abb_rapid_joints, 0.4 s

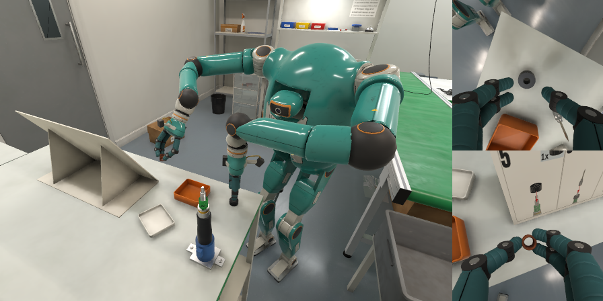R joints 73 62 -70 110 49 -66 148, 558 -197 89, 55 5 -84, 23 -97 9, 12, tips 0 -15 145, 12 14 147, -12 14 146. L joints 84 45 -76 105 -100 83 129, 430 87 59, 1 0 -100, 61 79 1, 38, tips 0 28 146, 12 -27 147, -12 -27 147. Torso joints 472. Base. Camera 772 503 551, -50 -68 -53, -82 58 2
T_ROB_R: MoveAbsJ [73.1,62.4,-69.8,109.9,48.9,-65.6,147.8], vmax, fine, tool0;
T_ROB_R: g_MoveTo 12.2;
T_ROB_R: Set_thumb [0.0,-15.2,145.3];
T_ROB_R: Set_index [11.5,14.3,146.6];
T_ROB_R: Set_middle [-11.5,13.8,146.4];
T_ROB_L: MoveAbsJ [83.5,45.3,-76.3,104.5,-100.2,82.5,129.3], vmax, fine, tool0;
T_ROB_L: g_MoveTo 37.9;
T_ROB_L: Set_thumb [0.0,28.0,145.8];
T_ROB_L: Set_index [11.5,-27.1,146.8];
T_ROB_L: Set_middle [-11.5,-27.0,146.7];
Set_torso [472.3];
Set_base [0.0,0.0,0.0];

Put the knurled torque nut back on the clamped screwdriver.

T_ROB_R: g_MoveTo 0.0;
T_ROB_R: Set_thumb [0.0,-10.2,143.4];
T_ROB_R: Set_index [11.5,11.0,146.1];
T_ROB_R: Set_middle [-11.5,9.2,144.7];
T_ROB_L: MoveAbsJ [81.0,44.2,-77.8,103.3,-103.1,80.4,129.1], vmax, fine, tool0;
T_ROB_L: g_MoveTo 37.7;
T_ROB_L: Set_thumb [0.0,27.5,145.8];
T_ROB_L: Set_index [11.5,-27.2,146.8];
T_ROB_L: Set_middle [-11.5,-26.4,146.7];
Set_base [-0.1,0.1,0.0];
